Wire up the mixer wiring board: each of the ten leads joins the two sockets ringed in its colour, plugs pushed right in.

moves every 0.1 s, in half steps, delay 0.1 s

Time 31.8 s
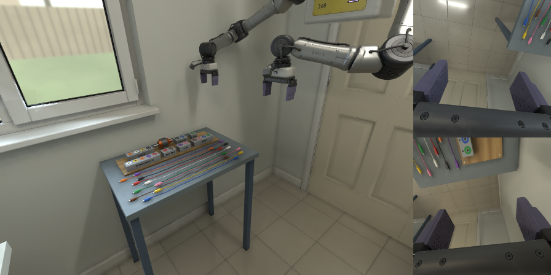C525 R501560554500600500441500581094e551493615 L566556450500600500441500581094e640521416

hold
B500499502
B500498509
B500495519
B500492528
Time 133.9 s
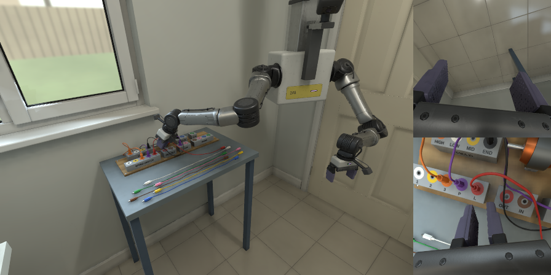C525 R440616483452586519547507588017e541564450 L646655446500600500401500485094e710620496

R601478519482466450500
R592486522483462444500
R584494523487462443500
R580500525491462441500
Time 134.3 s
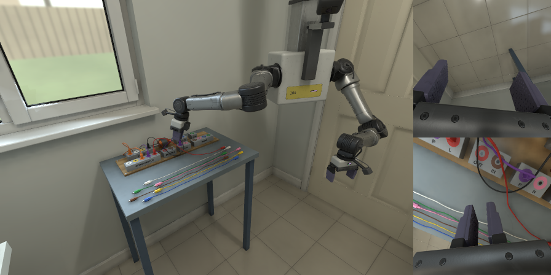C525 R461612487482598500527505596017e539549450 L646655446500600500401500485094e710620496

R576504524495460439500
R572508526497460440500
R568510528501460440500
R568512528505460438500
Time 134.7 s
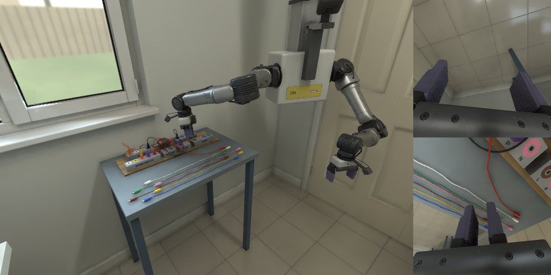C525 R476613492524597498500502600017e532546453 L646655446500600500401500485094e710620496

R566518528511460441500
R566522528515460443500
R566526528517462443500e500540500
R566532528519462445500e508542497
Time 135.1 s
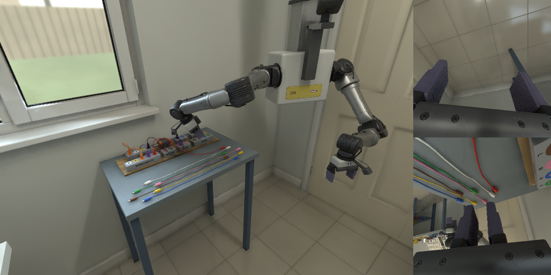C525 R490617498559578518471500596017e530552454 L646655446500600500401500485094e710620496

R566542528520466456500e523552492
R564548525517474465500
R552546520510486481500
R535540515505494492500
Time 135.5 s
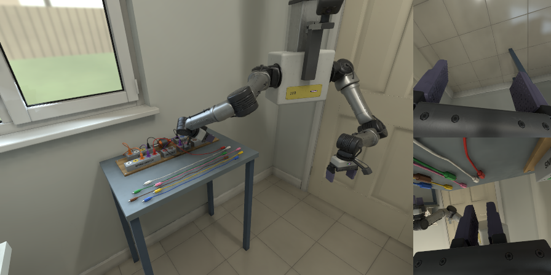C525 R504626503574554541451500587017e534563452 L646655446500600500401500485094e710620496

R515524509
hold
hold
hold
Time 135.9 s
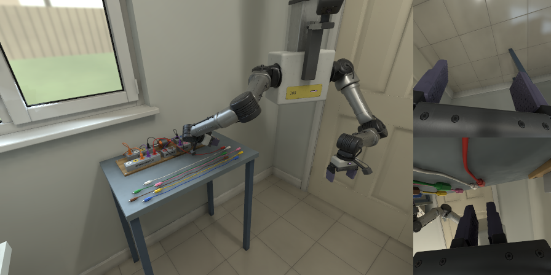C525 R507630505574553542450500587017e535565452 L646655446500600500401500485094e710620496

hold
R513510509500496500496
R527522518500490500500
R532532523500488500500
R527534518500490500500
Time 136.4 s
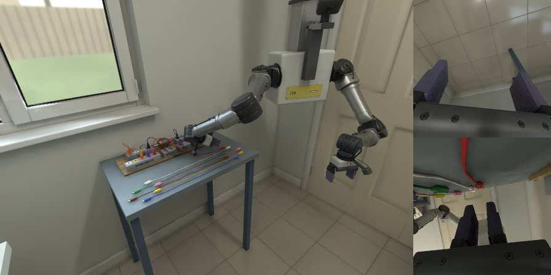C525 R511634508571553546446500584013e539567451 L646655446500600500401500485094e710620496

R515530511498494500500
R506524504
R500518502500498502500
R500512500
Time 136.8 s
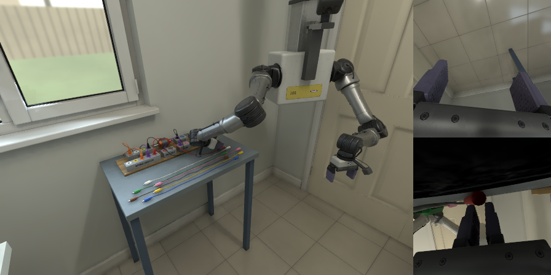C525 R513639509570553548443500582013e540571452 L646655446500600500401500485094e710620496

hold
hold
R500502500500500500488
hold
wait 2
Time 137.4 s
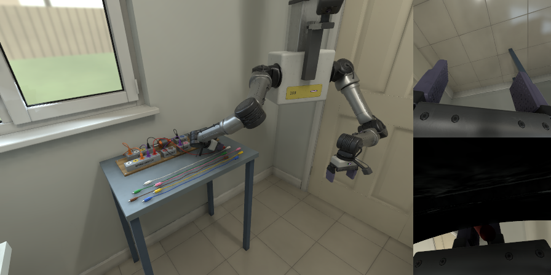C525 R513640509570553548443500582010e540571452 L646655446500600500401500485094e710620496

hold
hold
hold
hold
R494480498
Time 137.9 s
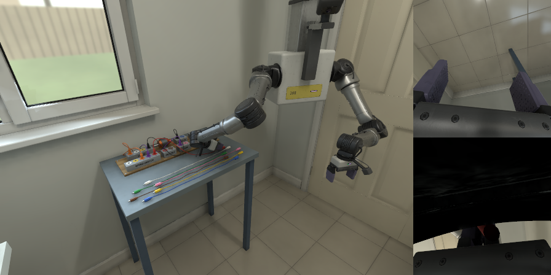C525 R513640509570553548443500582005e540571452 L646655446500600500401500485094e710620496

R484456495
R465436487498502502500
R445426481498502504500
R425422480491508515500
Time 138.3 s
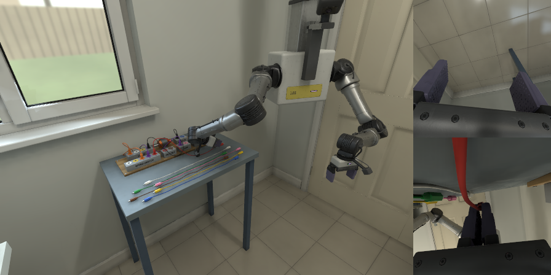C525 R508630507569554547443500582005e538564451 L646655446500600500401500485094e710620496

R415426483482516529500e455430512
R411436486477520540500e452426516
R413448487476522546500
R419460487476524552500
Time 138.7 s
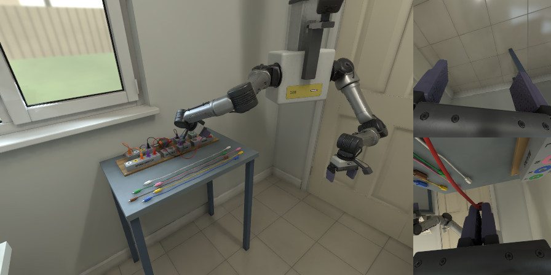C525 R490616504559574532453500588005e530550454 L646655446500600500401500485094e710620496

R425466490477526554500
R427476490481526557500
R429482490483526559500
R431488488485526561500
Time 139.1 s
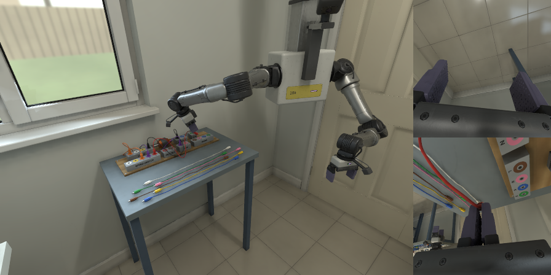C525 R474609501529595510471499596005e528542455 L646655446500600500401500485094e710620496

R433492486489526561500
R433500484493526562500
R431508484495528562500
R429518482499528560500
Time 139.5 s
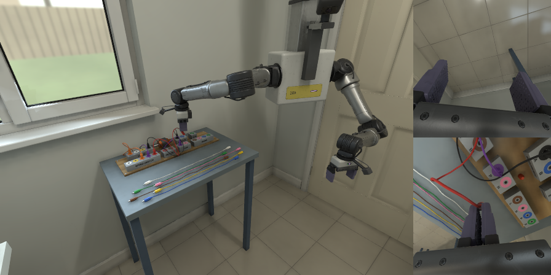C525 R458608498481598501493498600005e533544453 L646655446500600500401500485094e710620496

R425528482501526558500
R427542482502520546500
R435552486503514532500
R451552492502506518500e483546511
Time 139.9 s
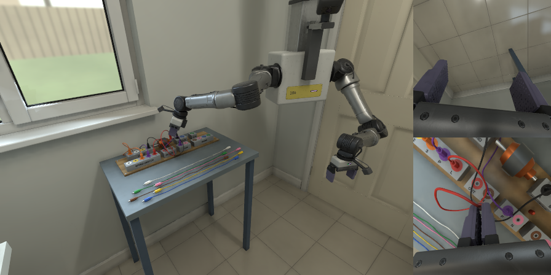C525 R445614495452587506509497600005e535557451 L646655446500600500401500485094e710620496

R470546495
R488528497
R496512500
hold
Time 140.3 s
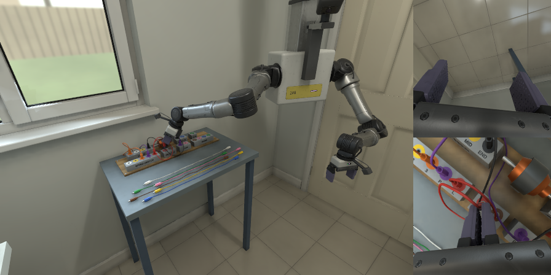C525 R439621494447584508510497599005e533561453 L646655446500600500401500485094e710620496

hold
R505506506
R509512511
R509518509
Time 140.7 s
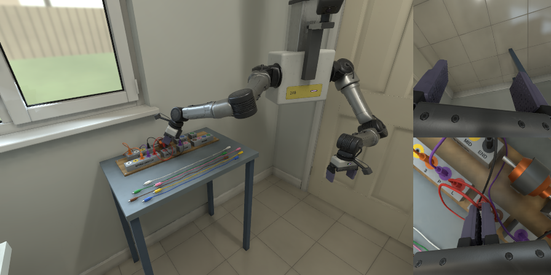C525 R440622495447585508510497599005e533562453 L646655446500600500401500485094e710620496

R504518504
R496512498
R495504494
R495500492
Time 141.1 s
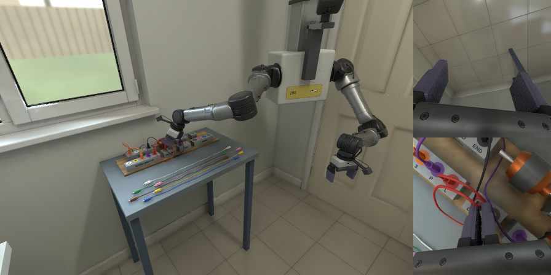C525 R440625495447585508510497599005e533564453 L646655446500600500401500485094e710620496

R497502492
R496506496
R500510498
R502514500
